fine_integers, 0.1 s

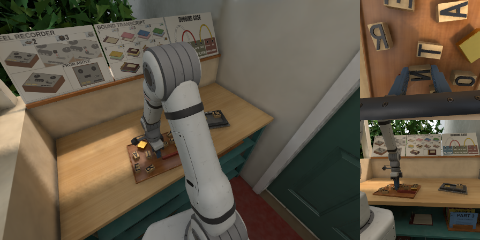R 482 89 32, 1 0 -100, 96 27 1, 41. Base. Camera 2 123 695, 69 -24 -68, -33 -94 0
48246,8855,3217,18915,25023,41,4070,0,0,0

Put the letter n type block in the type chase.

48168,8892,4092,18909,25025,45,3470,13,1,-1
